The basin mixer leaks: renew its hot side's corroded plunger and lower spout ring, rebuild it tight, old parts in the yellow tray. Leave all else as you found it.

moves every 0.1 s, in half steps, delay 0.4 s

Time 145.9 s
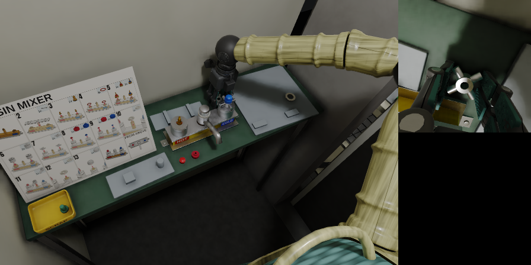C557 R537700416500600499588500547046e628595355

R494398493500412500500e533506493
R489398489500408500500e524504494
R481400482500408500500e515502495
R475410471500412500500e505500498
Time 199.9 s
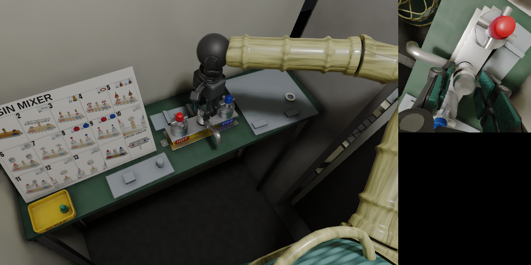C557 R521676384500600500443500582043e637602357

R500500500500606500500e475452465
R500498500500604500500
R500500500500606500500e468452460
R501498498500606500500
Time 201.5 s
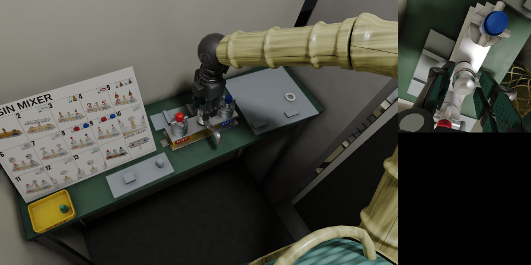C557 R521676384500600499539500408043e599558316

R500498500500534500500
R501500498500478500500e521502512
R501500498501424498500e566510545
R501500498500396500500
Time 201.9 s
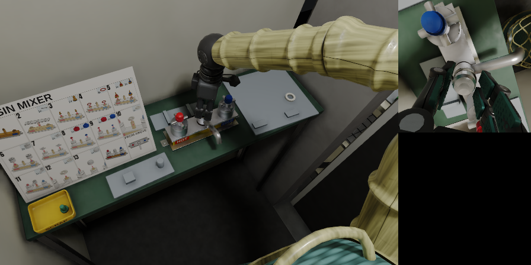C557 R521676384500600500469500405032e582554304

R501500498500390500500e591526565
R501500498499390502500
R501500498499388502500e586540565
R501500498499388502500
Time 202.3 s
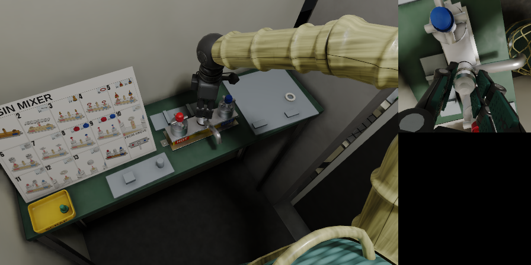C557 R521676384500600500501500400032e587554308

R501500498497390501500e577550566
R501500498497388501500
R501498498498388499500e566558564
R501498498498388499500
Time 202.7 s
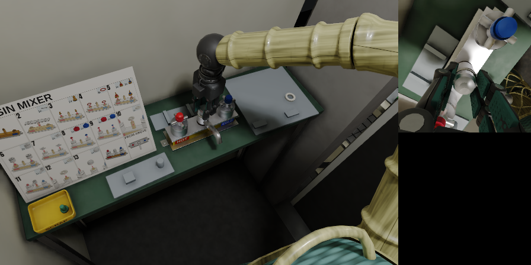C557 R521676384500600501581500441032e609563324

R501498498498388499500e551560556
R501498498498388499500
R501498498498390499500e540556547
R501498498498390499500
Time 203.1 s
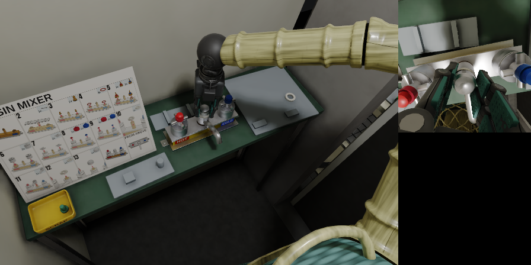C557 R521676384500600501600500510032e619571334

R501498498500390500500e531556542
R501498498500390500500
R501498498500392500500e523552535
R501498498500390500500
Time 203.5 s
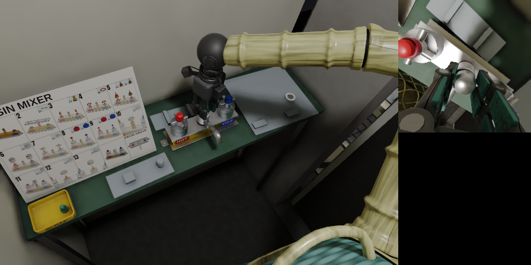C557 R521676384500600500559500581032e629583345

R501498498500390500500e518550532
R501498498500392500500
R501496498500390500500e513546527
R501496498500392500500
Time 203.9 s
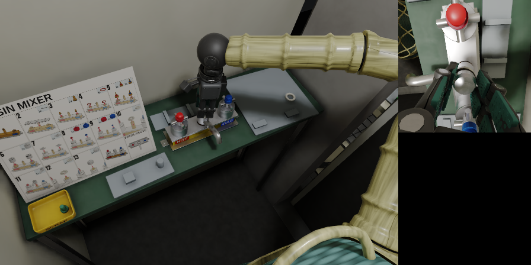C557 R521676384500600500480500598032e635595353

R501494498500394500500e509540523
R501492498500396500500
R501492498500396500500e505538519
R501490498500396500500e504538519
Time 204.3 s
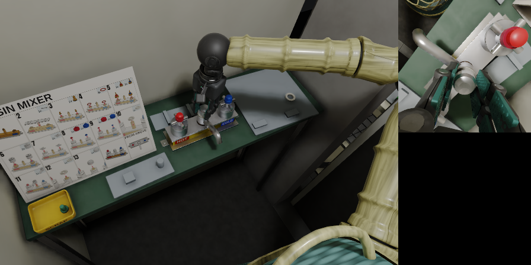C557 R521676384500600500414500551032e638605359

R501490498500398500500e502534516
R501488498500416500500e502524511
R501488498500458500500
hold
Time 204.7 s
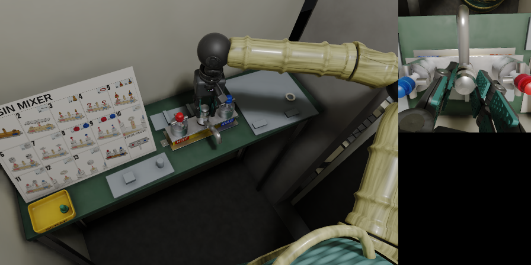C557 R521676384500600500404500474032e640613364

R501488498500500500500
hold
R501490498500502500510
R501496498500506500500
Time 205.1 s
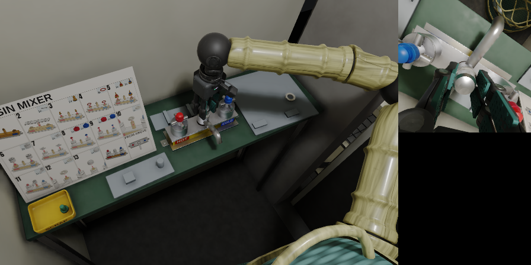C557 R521676384500600500427500432032e640619366

R501500498500528500500
R498506499500566500500e497482492
R498502499498594499500
R500500500498602499500e496466483
R500498500500606500500
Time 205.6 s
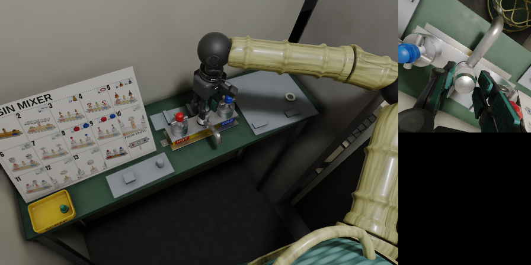C557 R521675384500600500426500433043e640619366

R500500500500608500500e495464481
R501500498501608498500
R500500500501608498500e489462479
R498498499500608500500
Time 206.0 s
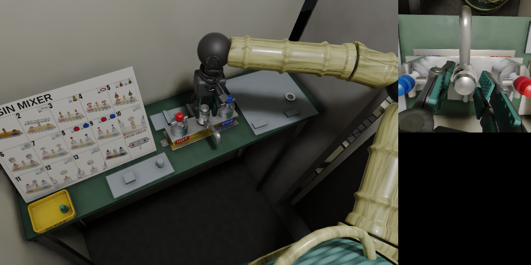C557 R521676384500600499400500499042e639610362

R498498499500606500500e488458474
R500498500500606500500
R498498499500606500500e485456473
R499498497500608500500
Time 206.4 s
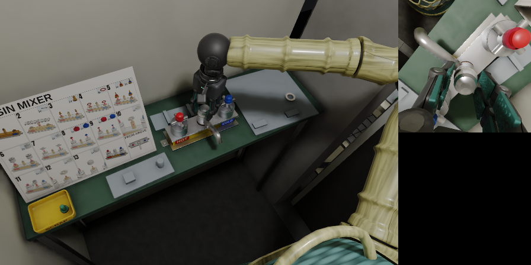C557 R521676384500600500432500573042e637602357

R500498500500608500500e479452466
R500498500500608500500
R500500500500606500500e471452463
R501500498501606498500
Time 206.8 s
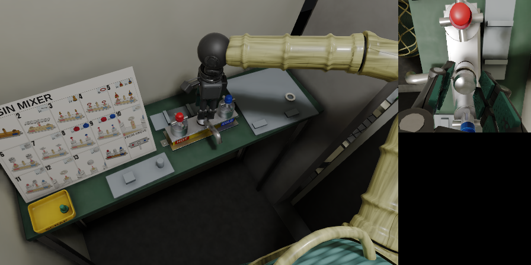C557 R521676384500600500507500600042e634592351

R499498497500604500500e463450458
R498498499500606500500
R500500500500606500500e454450452
R500498500500606500500
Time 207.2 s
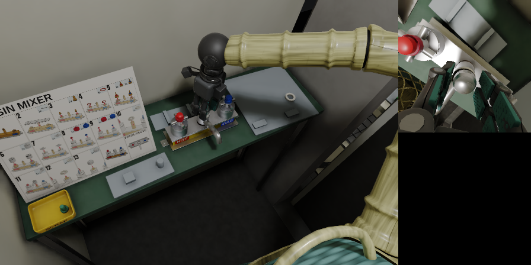C557 R521676384500600500572500570042e629583345

R500498500500608500500e443452446
R498498499500608500500
R498500499500604500500e434458443
R500498500500604500500
